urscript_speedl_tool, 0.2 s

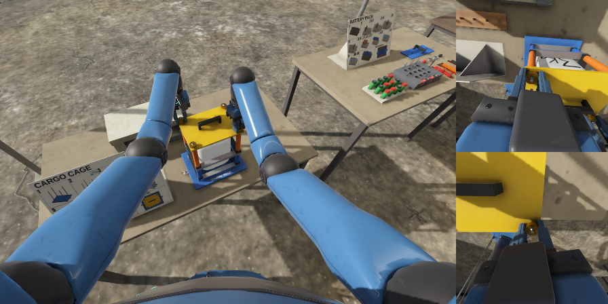R 45 617 566, 0 100 0, 80 0 61, 26. L -197 619 612, 0 100 -1, 94 0 33, 26. Base. Head 0 54. Camera 910, 0 81 58, 100 0 0

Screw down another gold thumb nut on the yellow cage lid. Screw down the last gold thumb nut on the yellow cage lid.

speedl(in_tool([0.000, 0.000, 0.000, 0.00, 0.00, 1.87]), a=5) # right
rq_move(255) # right
speedl(in_tool([0.000, 0.000, 0.000, 0.01, 0.01, 1.88]), a=5) # left
rq_move(255) # left
set_base([0.000, 0.000, 0.00])
set_head([0.00, 0.00])
